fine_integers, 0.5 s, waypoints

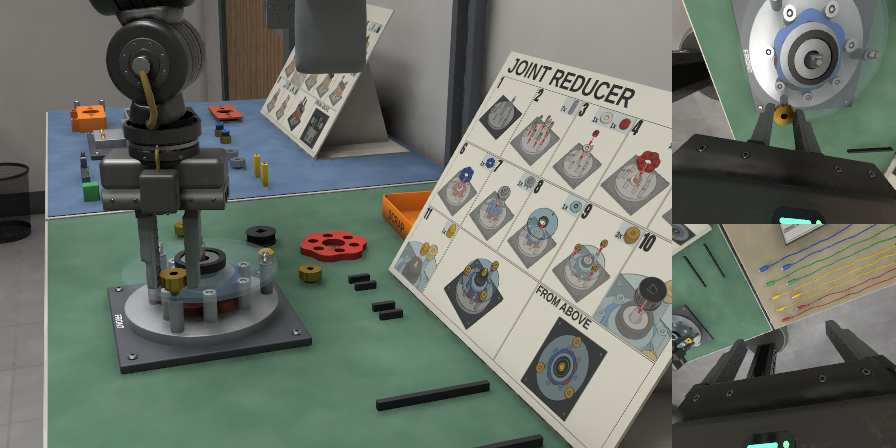R 517 -351 370, 0 0 -100, 0 -100 0, 110. L 441 84 84, 0 0 -100, 99 -14 0, 27. Base. Camera 480 -656 398, 15 93 -34, 99 -16 1
51749,-35065,36965,-31409,2,19,11000,44067,8427,8353,23697,20612,83,2665,0,0,0

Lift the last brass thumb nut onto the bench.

51654,-35014,37024,-31414,1,7,11000,44067,8427,8553,9566,29892,33,41,-2,-1,-8
